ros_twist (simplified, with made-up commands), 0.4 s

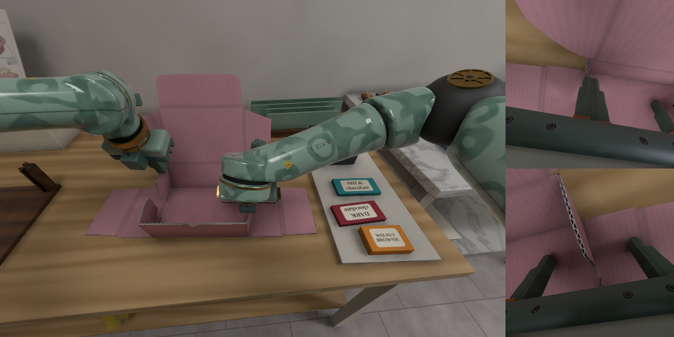R 534 -54 819, 47 -7 -88, -16 -99 -1, 105. L 598 147 891, 33 -6 -94, -20 -98 -1, 0. Base. Head -8 44. Camera 226 -20 1219, 71 -10 -69, -14 -99 -1

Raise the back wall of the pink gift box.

right_twist: {linear: {x: 0.001, y: 0.000, z: -0.003}, angular: {x: -0.01, y: -0.05, z: 0.01}}
right_gripper: {position: 0.105}
left_twist: {linear: {x: -0.039, y: 0.006, z: -0.003}, angular: {x: 0.00, y: 0.00, z: 0.00}}
left_gripper: {position: 0.000}
cmd_vel: {linear: {x: 0.000, y: 0.000}, angular: {z: 0.000}}
head: {pan: 0.00, tilt: 0.00}
